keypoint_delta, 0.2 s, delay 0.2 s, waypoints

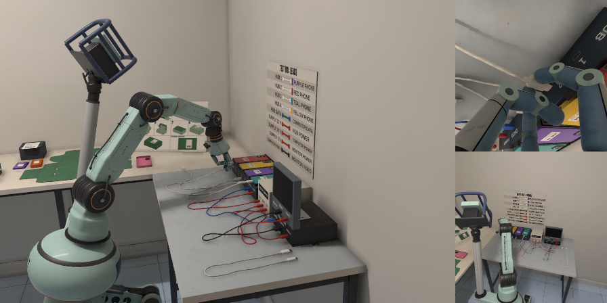R -25 655 1809, 23 97 6, 94 -24 25, 22, tips 0 28 100, 14 5 136, -14 5 136. Base. Camera 710, -1 30 95, 100 2 0

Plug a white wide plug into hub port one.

R498502506513497503487504496t500500501i492499497m510499496 B500500500
